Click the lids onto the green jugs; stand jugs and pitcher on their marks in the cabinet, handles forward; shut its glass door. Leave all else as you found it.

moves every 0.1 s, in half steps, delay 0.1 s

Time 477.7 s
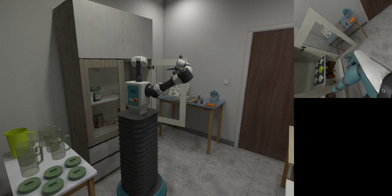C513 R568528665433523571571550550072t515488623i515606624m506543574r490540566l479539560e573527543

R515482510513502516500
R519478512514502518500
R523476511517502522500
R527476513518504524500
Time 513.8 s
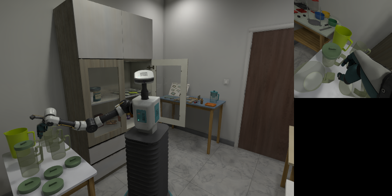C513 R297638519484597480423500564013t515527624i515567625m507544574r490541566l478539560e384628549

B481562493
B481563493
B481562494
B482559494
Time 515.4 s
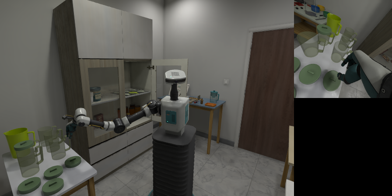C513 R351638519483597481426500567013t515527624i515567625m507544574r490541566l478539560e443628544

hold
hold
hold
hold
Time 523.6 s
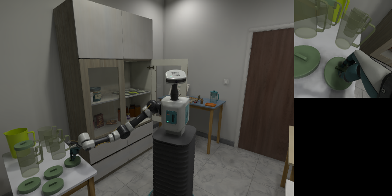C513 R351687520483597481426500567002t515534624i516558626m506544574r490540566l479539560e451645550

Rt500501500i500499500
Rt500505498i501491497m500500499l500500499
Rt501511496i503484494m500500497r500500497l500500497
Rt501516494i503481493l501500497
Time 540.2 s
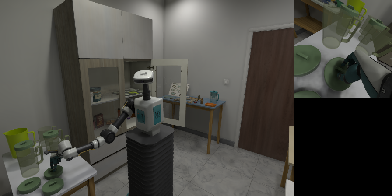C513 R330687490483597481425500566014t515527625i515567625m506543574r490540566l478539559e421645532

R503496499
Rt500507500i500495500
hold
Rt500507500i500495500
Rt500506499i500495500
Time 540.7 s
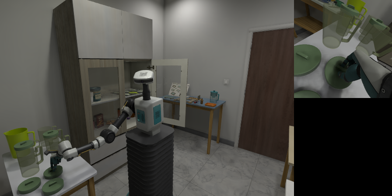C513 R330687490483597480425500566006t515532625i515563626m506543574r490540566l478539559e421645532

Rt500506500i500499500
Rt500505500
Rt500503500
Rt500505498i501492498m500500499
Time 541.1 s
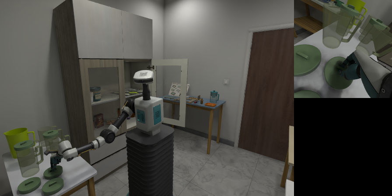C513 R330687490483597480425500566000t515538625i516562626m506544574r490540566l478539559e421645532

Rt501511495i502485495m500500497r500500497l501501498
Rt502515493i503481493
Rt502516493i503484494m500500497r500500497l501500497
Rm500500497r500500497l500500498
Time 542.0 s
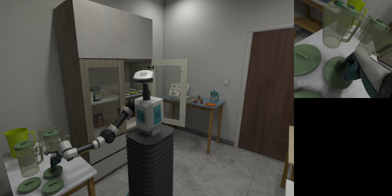C513 R330687490483597481425500566000t515539624i516558625m507544568r490540560l479540554e421646532

R502452501m500500497r500501498l500501498
R503424499
R504404500m500501498r500501498l500501498
R504394500
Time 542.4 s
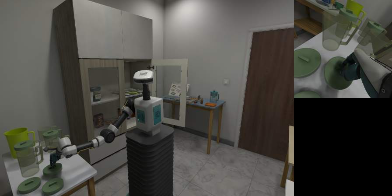C513 R330679490483597480425500566000t515539624i516558625m507544564r490541557l478541552e421644532

R502388501
R502388507500498500500t502515494m500500499r499501499
R500392517
R496396533500494500500
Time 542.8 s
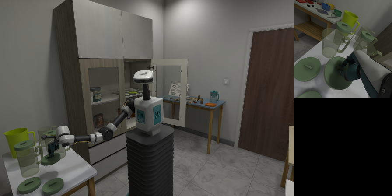C513 R330657490483597480424500565000t515539624i516558625m507545563r490542556l478542551e418639529

R494406549502490501500
R490426569502486501500
R485442587500484500500
R483464599500484500500
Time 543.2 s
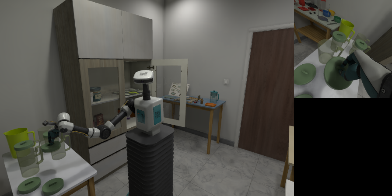C513 R328639500484597480420500560000t515539624i516558625m507545563r490542556l478542551e412636532

R483480603500482500500
R482490605500482500500
R482492605500482500500
R482496605500482500500
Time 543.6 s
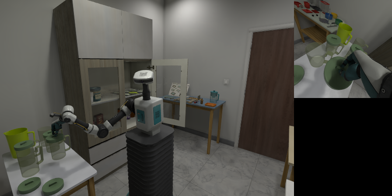C513 R324634521487597477413500550000t515539624i516558625m507545563r490542556l478542551e404641549

R482496605500480500500
R482496607500480500500t503515494r500501500
R482494605500480500500
R485496597500482500500
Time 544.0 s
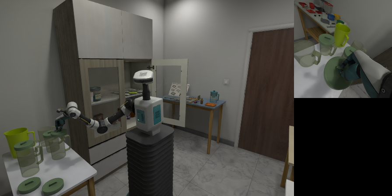C513 R320634543490597476407500537000t515539624i516558625m507545563r490543556l478542551e397642578

R487494587500484500500
R491494567500488500500
R494494547500492500500
R498496523
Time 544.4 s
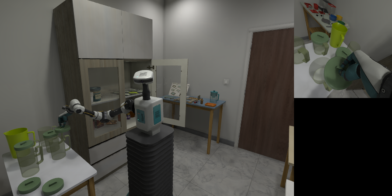C513 R317634561493597476404500527000t516539624i516558625m507545563r490543556l478542551e397631611

R499494508500498500500
hold
hold
R497500481
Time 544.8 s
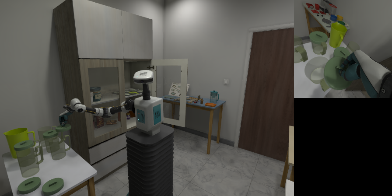C513 R316634564494597475403500524000t516539624i516558625m507545563r490543556l478542551e398625618

R493504458497500501500
R488510431
R485510419
R485512417
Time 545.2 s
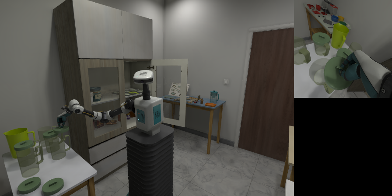C513 R314635557494596474403500524000t516539624i516558625m507545563r490543556l478542551e396634603

R489514429
R493524457
R498532482
R501532498
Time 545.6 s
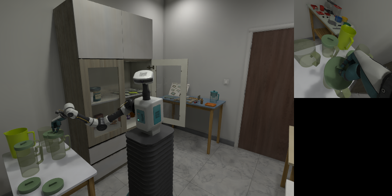C513 R311640543494596474403500524000t516539624i516558625m507545563r490543556l478542551e396640581

R504528501
R504524500
R503522499
R503520499
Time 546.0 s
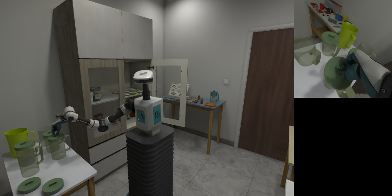C513 R311646543494596474403500524000t516539623i516558625m507545563r490543556l478542551e398643582

R503518499
hold
R504500501t503514495i502484494
hold
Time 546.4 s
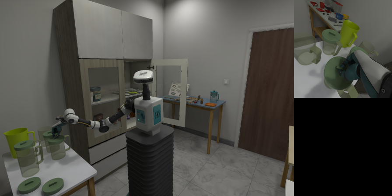C513 R311650542494596474403500524000t516539624i517558625m507545563r490543556l478542551e399645583

hold
hold
R503500499
R503504499
R503510499
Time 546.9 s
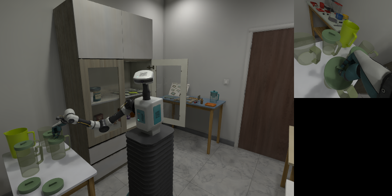C513 R311651542493596474403500524000t516538624i516558625m507545563r490543556l478542551e399645583

R503516499
R503522499
R503528499
R503534499t501515494
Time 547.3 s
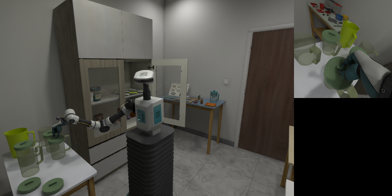C513 R311651542492596474403499524000t516539624i516558625m507545563r490543556l478542551e400645583

R501536498
R503538499
R503542499
hold
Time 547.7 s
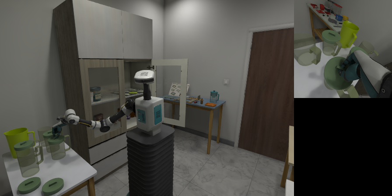C513 R311651542491596473403498524000t517539623i516558625m507545563r490543556l478542551e400646584

R501544498
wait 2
R501534498t500511496i502489496
R503522499t500503499i501497499
R503512499t500499500i500501500
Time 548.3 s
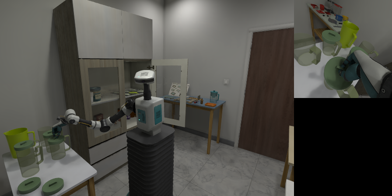C513 R311651543492596473403498524000t517538623i516558625m507545563r490543556l478542551e400645584

R503500499t500497500i499504500
R503480497t500494500i499506500m500500501
R505458498t499491501i499509501m500500502r500499502l500499501
R504432495500506500500t498492501i499506501m500499507r500498506l501498505
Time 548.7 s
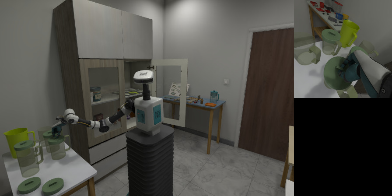C513 R310650543494596474403500524003t517535623i516561625m507545563r490543556l478542551e399645583

R504424495500514500500i499502501m500499505r500498504l500498504
R503446493500524500500t499498500m500499507r500499506l501498504
R502478490500532500500i500499500m500500505r500499505l501499504
R498494488500536500500m499500505r500499505l501500504
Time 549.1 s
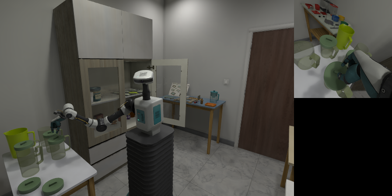C513 R310638542492596475406500533013t515527624i515567626m507543569r490541561l478539555e396640575

R498496488502538501500r500500502
R500496489502538501500r500500501
R500498489500536500500
R500498489500536500500
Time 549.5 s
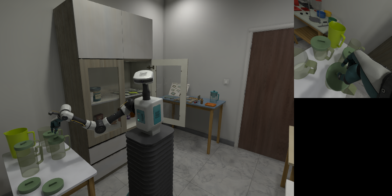C513 R309638539485596478418500557013t515527624i515566626m506543574r490540566l479539559e397638563

R500496489502536501500
R501496487502534501500
R500496489500530500500
R500496494500524500500
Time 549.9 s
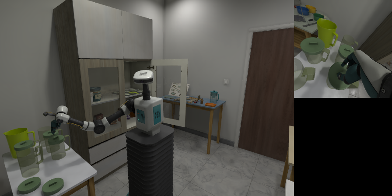C513 R309638537480597483435500576013t515527624i515566626m506543574r490540566l479539559e398634554

R501496496500516500500
R503496499500508500500
hold
hold
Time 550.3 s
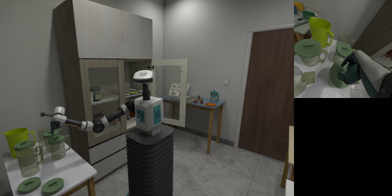C513 R308638536479597485445500583013t515527624i515566626m506543574r490540566l479539559e397630550

B501504503
B503514511
B505529523
B507543534
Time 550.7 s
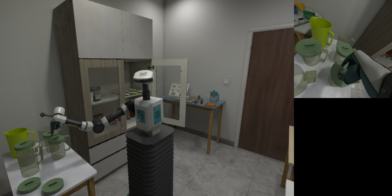C513 R309638533479597485444501583013t515527624i515566626m506543574r490540566l479539559e399630547

B508554542
B509559546
B509560547
B508554543
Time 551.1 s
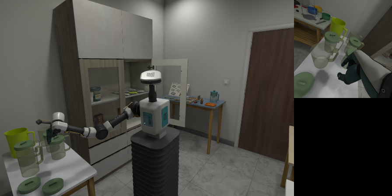C513 R327638493481597483435500576013t515527624i515566626m506543574r490540566l479539559e414630518

B507544536
B505532527
B502517514
R495500507500500500500
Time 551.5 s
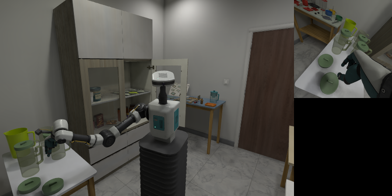C513 R348637459482597481427500568013t515527624i515566626m506543574r490540566l479539559e430630494

hold
R499500504
hold
hold
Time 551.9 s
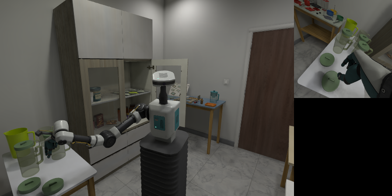C513 R348638459483597481426500568013t515527624i515566626m506543574r490540566l479539559e432630493

hold
hold
hold
R501500503
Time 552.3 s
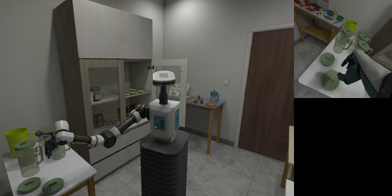C513 R349638457483597481426500568013t515527624i515566626m506543574r490540566l479539559e432630492

R504518501
R504542500
R504574500500502500500
R502594501500504500500
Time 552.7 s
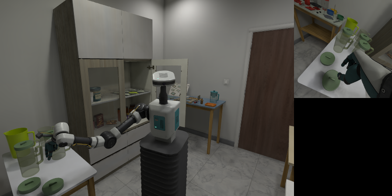C513 R349642458483597481426500568013t515527624i515566626m506543574r490540566l479539559e433633493

R501606503
R501606503499502502500
R504606501499502502500
R504600501
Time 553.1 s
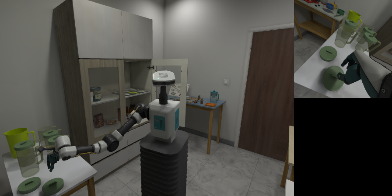C513 R348664458482597482428500569013t515527624i515566626m506543574r490540566l479539559e436641497

R504582501500502500500
R504564501
R502544501
R502532501
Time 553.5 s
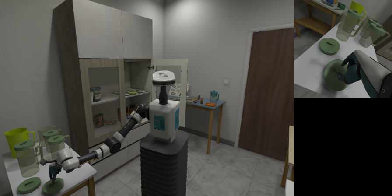C513 R348682458482597482429500570013t515527624i515566626m506543574r490540566l479539559e439646499

R504514501
R504502501
hold
Rt500504501i501494500
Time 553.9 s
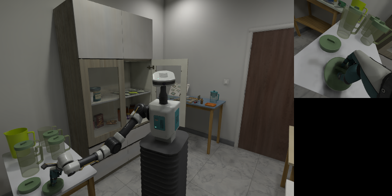C513 R348687458482597482429500570013t515527624i515566626m506543574r490540566l479539559e439646499

hold
Rt500505500i500494500
Rt500506500i500494500
Rt499506500i500494500
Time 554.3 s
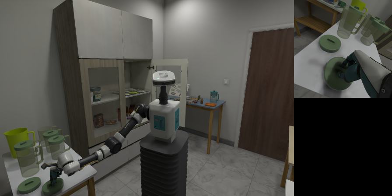C513 R348687458482597482429500570006t516531625i516560626m506543574r490540566l479539559e439646499

Rt499506500i500498500
Rt499507499
Rt500505498i501494498
Rt501509497i502486496m500500498r500500498l500500499
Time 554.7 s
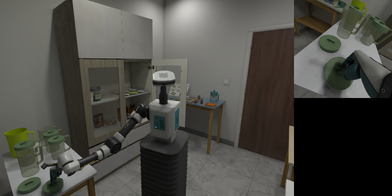C513 R348687458482597482429500570000t515537625i516559626m506543574r490540566l479539559e439646499

Rt502515494i504480492m501500497r500500497l500500497
Rt502518493i503480492m501500497l501500497
Rm500500497r500500497
Rm500500497r500500497l501501498
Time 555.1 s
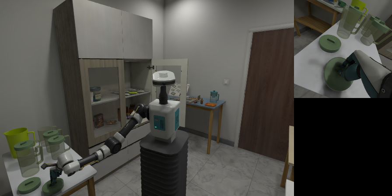C513 R348687458482597482429500570000t515536624i516555626m507543571r490540563l479539556e439646499

Rt502516495i503484494m500500497l501501498
Rt502510497i502489497m500500497r500500497l500500498
R502492501t502509497i502491497m500500497l500500498
R502474501m500500497r500501497l500500498
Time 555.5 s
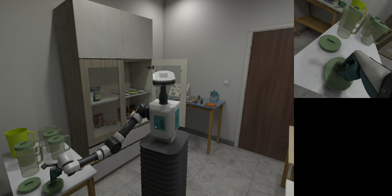C513 R348687458482597482429500570000t515536625i516556626m506544567r490540560l479540554e439646499

R502450501m500500497l500501498
R502422501i501491497m500501498
R504402501
R504388501r500501499l500501500
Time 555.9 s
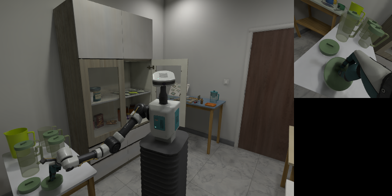C513 R348676458482597482429500570000t515536624i517556626m506544564r490541557l479541552e438645499

R504384501
R501386503
R499388508500498500500
R492394525500494500500
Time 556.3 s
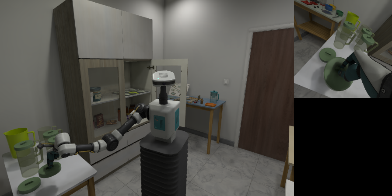C513 R348653458482597482429500570000t515536624i516556626m507545564r490542557l478541552e435639496

R486404546500492500500
R477422570500488500500
R470448587500484500500
R463472599500480500500
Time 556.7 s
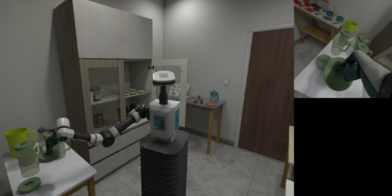C513 R344636469483597480424500565000t515536624i516556626m507545564r490542557l478541552e428633500

R462486603500480500500
R466494598500480500500
R469494591500482500500
R477494568500486500500t502509498r499501500
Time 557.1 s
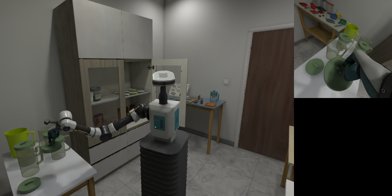C513 R336634489487597478415500553000t515536624i516556626m507545564r490542557l478541552e419634522

R486494546500490500500
R496496522
hold
hold
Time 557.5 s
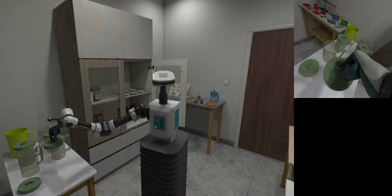C513 R333634498488597478412500548000t516536625i516556626m507545564r490543557l478542552e416631537

hold
B501499500
B506493497
B515482491
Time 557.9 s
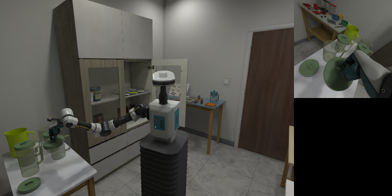C513 R333634497488597478412500548000t516536625i516556626m506545564r490543557l478542552e416632537

B524469484
B531460479
B535456478
B533459479
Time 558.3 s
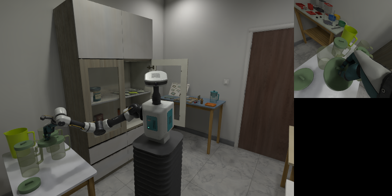C513 R315634505487597478415500552000t516536625i516556626m507545564r490543557l478542552e403631539

R507492498 B527466483
B518478488
B508491495
hold
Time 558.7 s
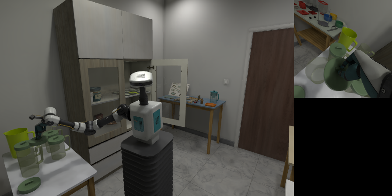C513 R297635512486597479417501556000t516536625i516556626m506545564r490543557l478542552e385631544

hold
hold
hold
hold
